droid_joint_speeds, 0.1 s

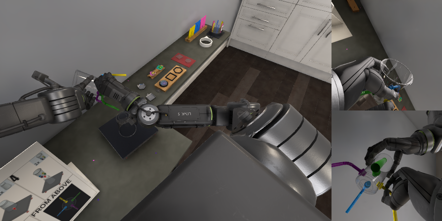R joints 16 45 -46 121 -69 -42 44, 544 -165 327, 95 -32 -4, 29 76 58, 0, tips 13 32 90, 16 45 91, 6 38 52, -9 36 47, -18 35 43. L joints 98 13 -112 103 40 -55 -135, 561 -104 316, 61 -76 -20, -30 -46 84, 57, tips 12 -4 106, 18 -73 106, 4 -74 106, -10 -71 102, -23 -69 92. Torso joints 802. Base. Head -41 54. Camera 108 -49 702, 44 -38 -81, -66 -75 0

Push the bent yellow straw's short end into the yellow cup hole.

[0.00, 0.00, 0.00, 0.00, 0.00, 0.00, 0.00, 1.00, 0.000, 0.000, 0.000, 0.000, 0.000, 0.000, 0.000, 0.000, 0.000, 0.000, 0.000, 0.000, 0.000, 0.000, 0.000, 0.00, 0.00, 0.00, 0.00, 0.00, 0.00, 0.00, 0.48, 0.000, 0.000, 0.000, 0.000, 0.000, 0.000, 0.000, 0.000, 0.000, 0.000, 0.000, 0.000, 0.000, 0.000, 0.000, 0.000, 0.000, 0.000, 0.00, 0.00, 0.00]
